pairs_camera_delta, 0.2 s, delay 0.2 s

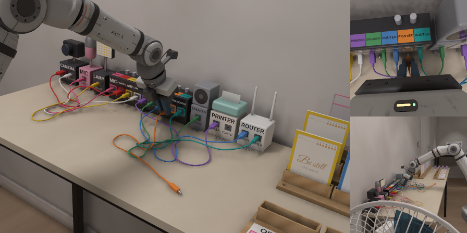R -31 -21 1158, 20 66 72, 83 29 -49, 10. Camera 508, 8 -91 -41

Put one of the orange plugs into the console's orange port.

position x=+6 y=-4 z=+8 grip=-10
